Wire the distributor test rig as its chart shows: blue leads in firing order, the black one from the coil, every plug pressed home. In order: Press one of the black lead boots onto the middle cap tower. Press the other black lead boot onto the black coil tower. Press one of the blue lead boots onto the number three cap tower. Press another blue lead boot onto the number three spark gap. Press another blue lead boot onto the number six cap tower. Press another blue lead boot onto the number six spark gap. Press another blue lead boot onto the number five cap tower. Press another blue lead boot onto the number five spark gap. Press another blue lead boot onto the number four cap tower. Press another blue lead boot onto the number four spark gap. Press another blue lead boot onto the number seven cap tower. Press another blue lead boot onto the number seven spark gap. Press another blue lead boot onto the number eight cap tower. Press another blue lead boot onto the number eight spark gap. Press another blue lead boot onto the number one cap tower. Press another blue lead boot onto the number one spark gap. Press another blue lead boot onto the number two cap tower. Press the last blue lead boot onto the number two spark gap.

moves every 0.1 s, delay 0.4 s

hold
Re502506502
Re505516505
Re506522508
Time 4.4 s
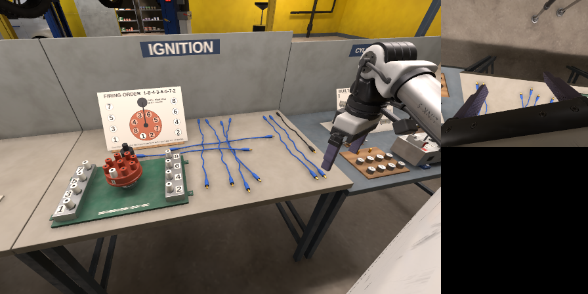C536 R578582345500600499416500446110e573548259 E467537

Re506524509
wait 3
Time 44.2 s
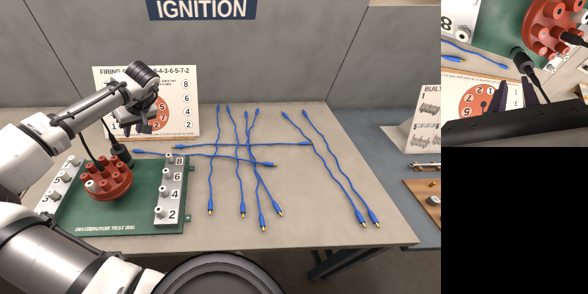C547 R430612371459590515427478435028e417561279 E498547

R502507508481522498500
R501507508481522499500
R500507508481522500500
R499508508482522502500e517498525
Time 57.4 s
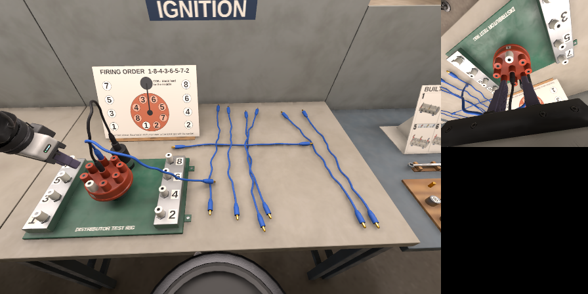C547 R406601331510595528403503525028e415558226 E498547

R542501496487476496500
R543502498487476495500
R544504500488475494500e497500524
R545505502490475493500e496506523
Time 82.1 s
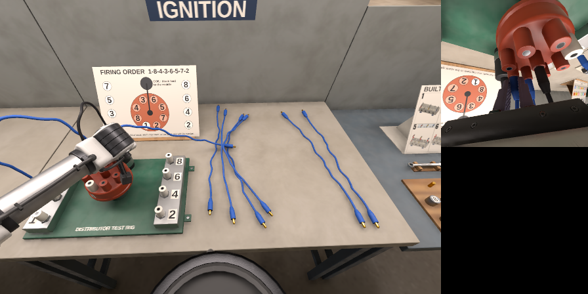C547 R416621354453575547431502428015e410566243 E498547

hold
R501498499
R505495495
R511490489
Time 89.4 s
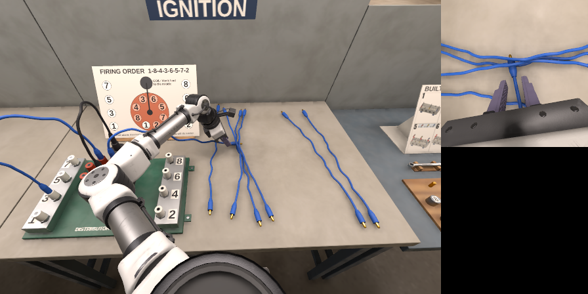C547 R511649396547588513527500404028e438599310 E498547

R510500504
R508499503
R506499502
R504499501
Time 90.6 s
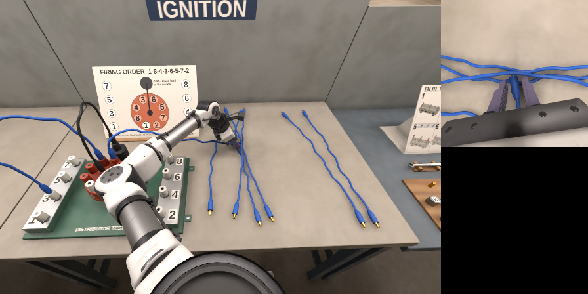C547 R520654398548586515529500404028e443602313 E498547

hold
hold
hold
R492496497499500503500
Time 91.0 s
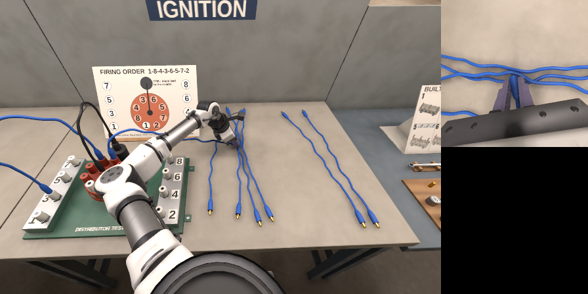C547 R520654398548586515529500404015e443602313 E498547

R483492494498500507500
R475486489496501512500e491474500
R470480484495503516500e490465500
R465472474495506521500e489457499
R462468465494509524500e488453495
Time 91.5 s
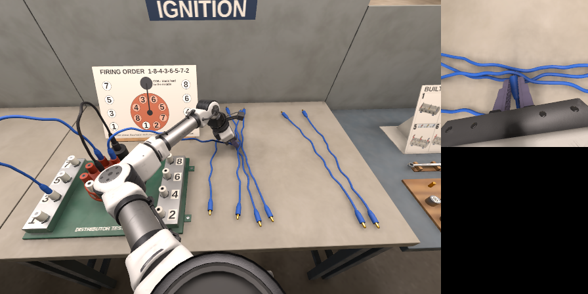C547 R518653397546588514529500404015e443602313 E498547

R460467458494510526500
R460469456495510526500
R460471455496509527500
R459472456497509527500e491456483
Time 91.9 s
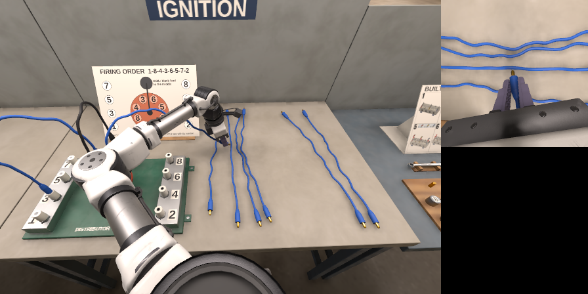C547 R505644389523597507523501403015e438588313 E498547

R459474457498510527500e493456481
R460476459498510527500e495459481
R462480463499510526500e498464482
R463486469499510525500e498469483
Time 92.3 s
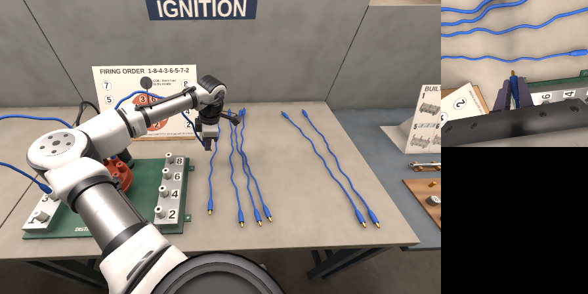C547 R488631371486599501509502400015e433570307 E498547

R462497479499509520500e496481484
R462506489499506513500e493491484
R470513496500503506500
R479516500
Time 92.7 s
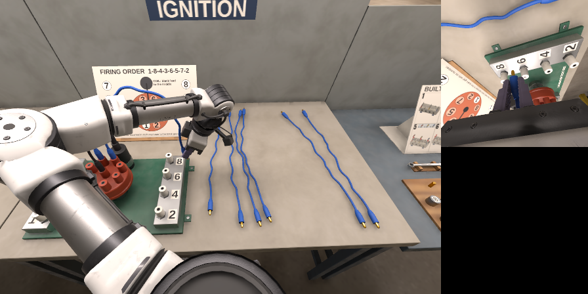C547 R471622355451587505493502400015e430553299 E498547

R488514501
R494510501500500500500
hold
hold
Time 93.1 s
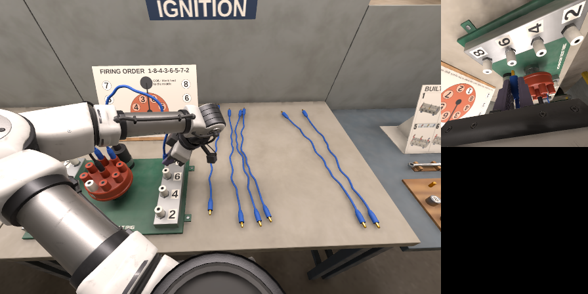C547 R458625351438578509485500401015e428548293 E498547

hold
hold
hold
hold
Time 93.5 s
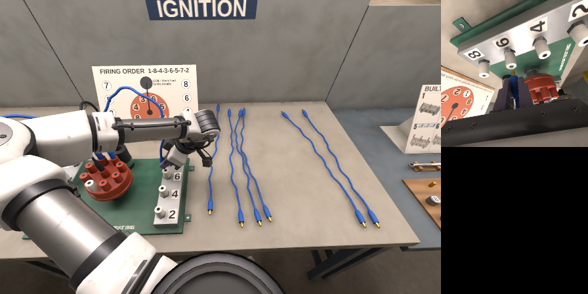C547 R455628351438578509485500401015e426550292 E498547

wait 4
R500501501500500499500
R500503501500500498500
R500504500500500498500
R500505500
R501506500
R501506500
R500506500
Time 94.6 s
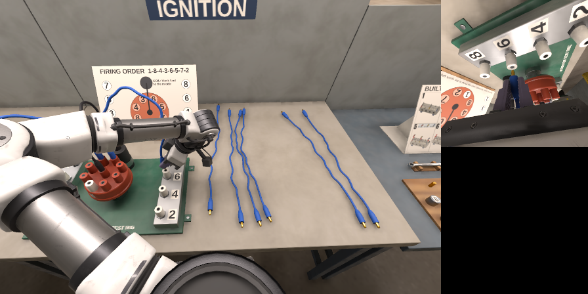C547 R455629351439579509485500401015e426551292 E498547

R500506500
R500506500
R500507500
R500508500
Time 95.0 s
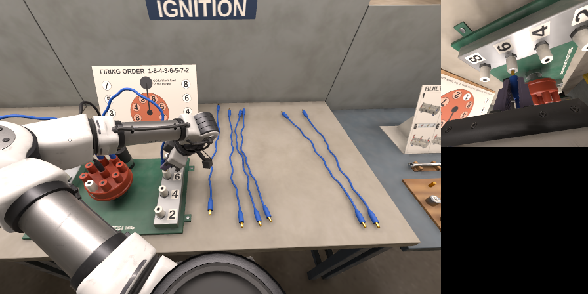C547 R455631351439579509485500401015e426552292 E498547

R500508500e501501502
R500509500
R500510500
R500512500
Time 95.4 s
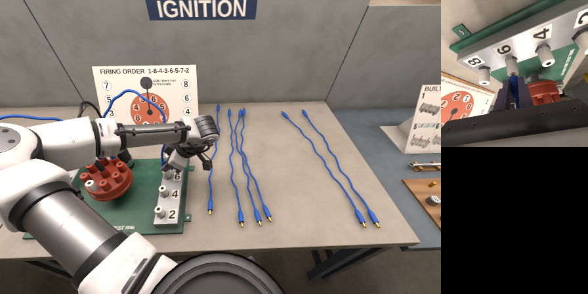C547 R455634351439578509485500401015e426554293 E498547

R500512500
hold
R500511500
hold
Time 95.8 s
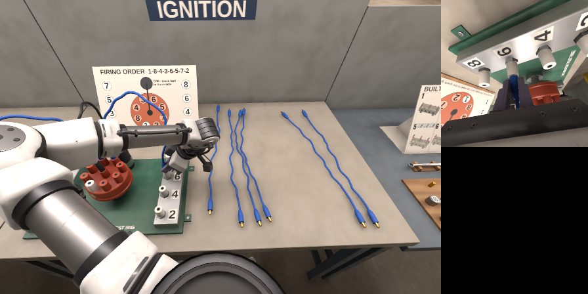C547 R455635352438578510485500401015e426554294 E498547

hold
R501506500
R501502500499500497513
R501501500
R501500500
hold
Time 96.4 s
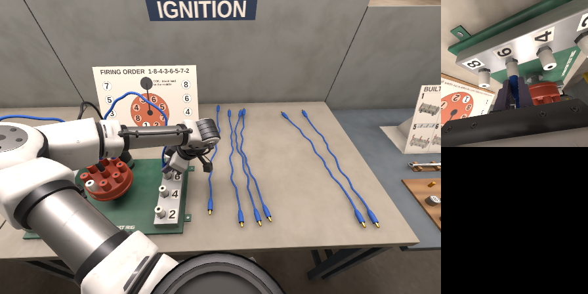C547 R455635352438578510485500401015e426555295 E498547

hold
hold
R501500500
R507496499
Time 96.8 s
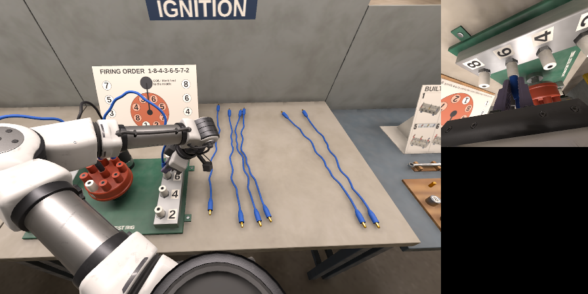C547 R455635351439579509485500401019e426555294 E498547

R515490498500501500500
R524483497500503499500e509490508
R529480497499506497500
R526485498496513492500
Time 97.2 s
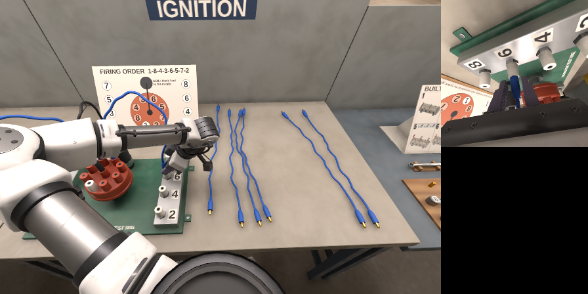C547 R456635351440579509485500401028e426555293 E498547

R519492499494520488500
R513496499493523487500
R511498500492524487500e486504476
R510500500490524488500
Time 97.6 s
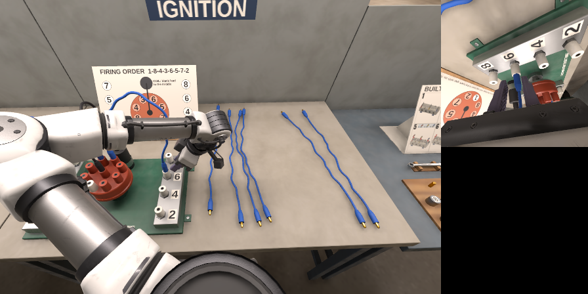C547 R466628350443581512478499402028e428551296 E498547

R509500499489523489500
R509501498487522489500
R510501497486522489500
R512502497484522490500
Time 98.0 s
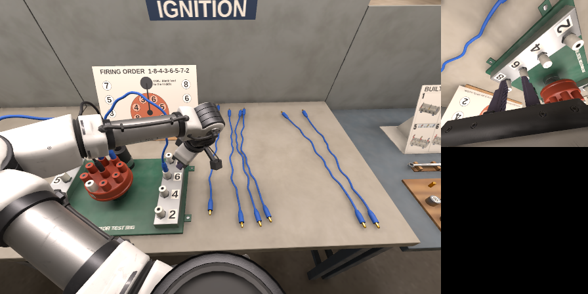C547 R472626350464592518447496415028e423552287 E498547

R513502496482521491500
R515503495480519493500e508507521
R515504495479518494500
R516505495477516495500
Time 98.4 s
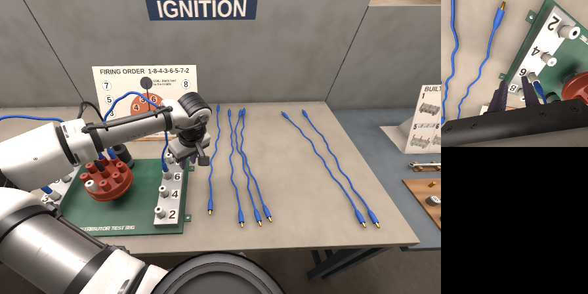C547 R476626349484598509422493438028e419557283 E498547

R517506495476514495500e520512536
R517508494475513495500e524504536
R516509495475512494500e527496534
R514511496475510491500e528497532
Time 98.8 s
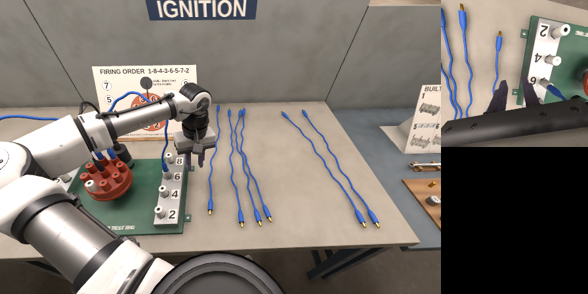C547 R482628347493598483407487465028e422561291 E498547

R512513497476507490500e526502528
R509518496478505490500e522512524
R507521495482505491500e519514520
R504523493487504494500e513517514
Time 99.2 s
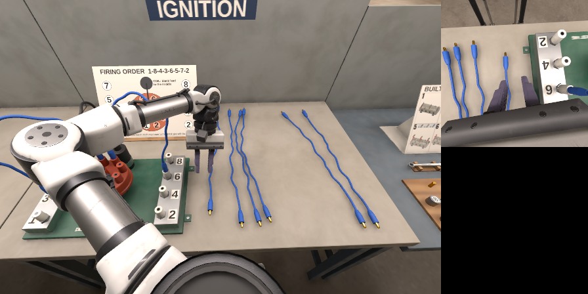C547 R489631345494586450402487488028e432563306 E498547

R503522493493502496500e506515507
R501517494497501498500
R500510497
R500506499
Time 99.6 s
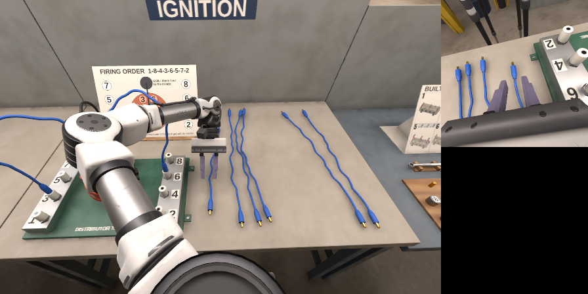C547 R493639343500568427400499499028e442567316 E498547

R500502500
hold
hold
R500503493
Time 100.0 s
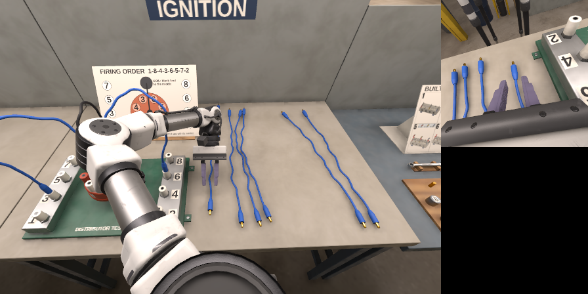C547 R493645341500565424400501500028e444572318 E498547

R501507485
R501511477
R501513474499501500500
R500514476e492503493
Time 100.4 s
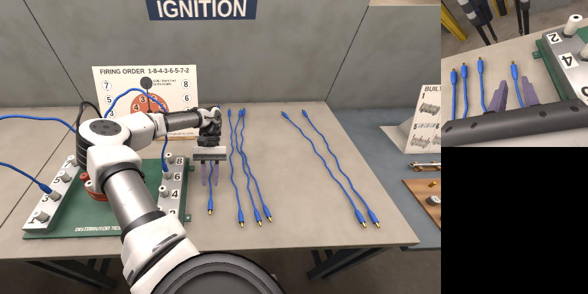C547 R493645341500565424400501500028e444572318 E498547

R500514481
R500513488
R500512494
R500509498
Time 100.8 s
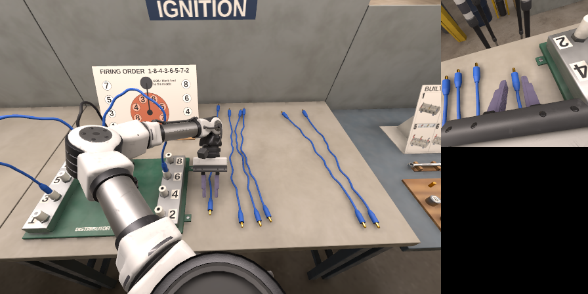C547 R493650331500564423400501501028e440573315 E498547

R500506499
hold
hold
R500500500500500500472
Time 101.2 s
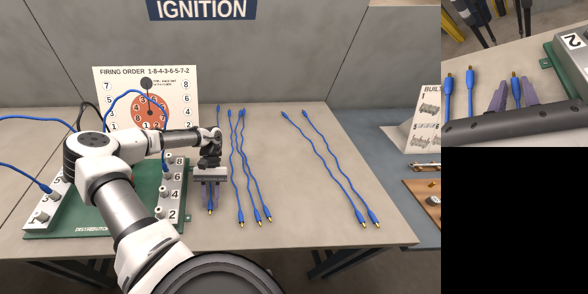C547 R493656326500564423400501501028e438576313 E498547

hold
hold
hold
hold
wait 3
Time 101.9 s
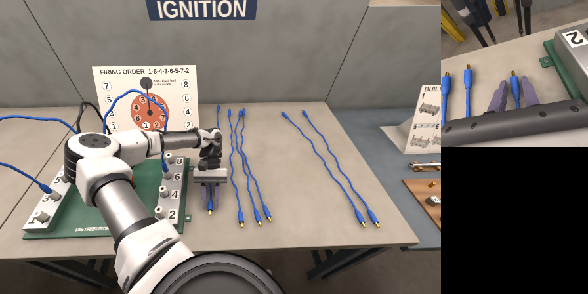C547 R493657326500564423400501501027e438577313 E498547

R500491500
R500480500
R501467500502500500500e496475494
R503459499506500499500
R507450496513500498500
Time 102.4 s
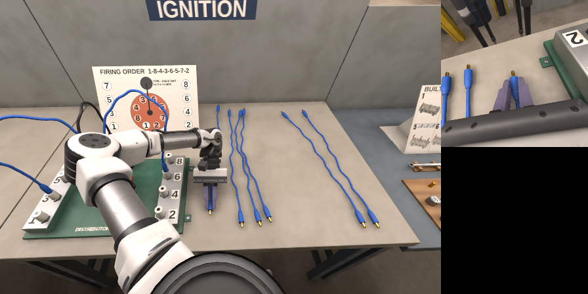C547 R493656326500564423400501501015e438576313 E498547

R511444493521499496500
R514441492525498496500
R515441492527498495500e479467454
R515441493528498495500e477487455
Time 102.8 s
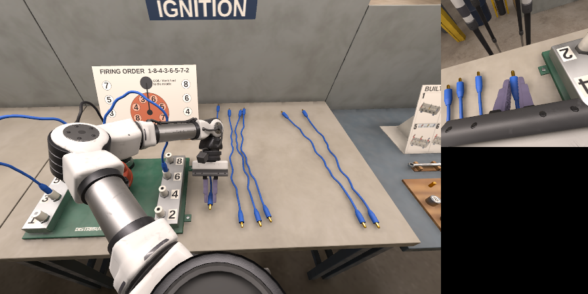C547 R494644326500567426400501501015e436567310 E498547

R514441493528497495500e480491456
R514441494527496495500e483498463
R513442494527496496500e487498468
R508442494528495496500
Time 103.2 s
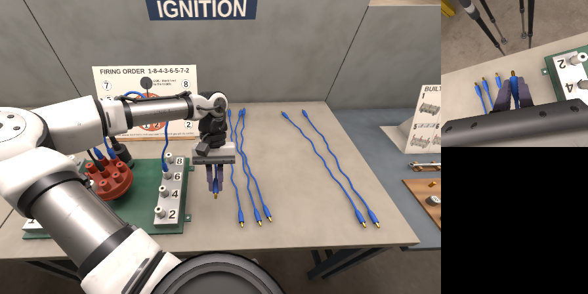C547 R499620323505588453400506501015e428549294 E498547

R502443493528495497500
R490444492528494499500
R477450492526493501500
R458468493519493503500e488515442
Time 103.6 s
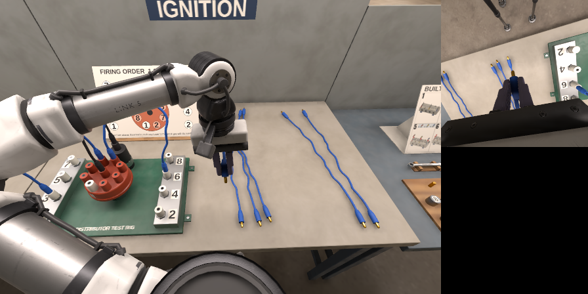C547 R505595320513599492401513500015e421547278 E498547

R442489495511493506500e489524440
R435506498505493507500e491532448
R434517501502494508500e494536459
R436524506501494507500e496538466
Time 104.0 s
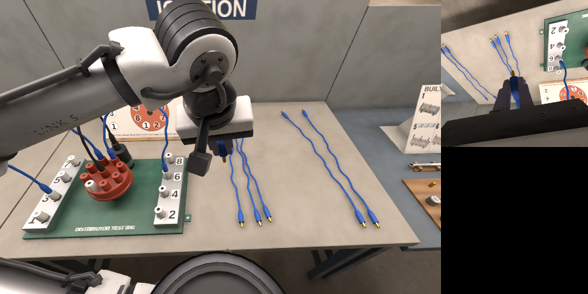C547 R501572317513594533401515497015e416545259 E498547

R438527510503493506500e499539470
R441530516505492505500
R445533521507491505500
R449536526508491504500
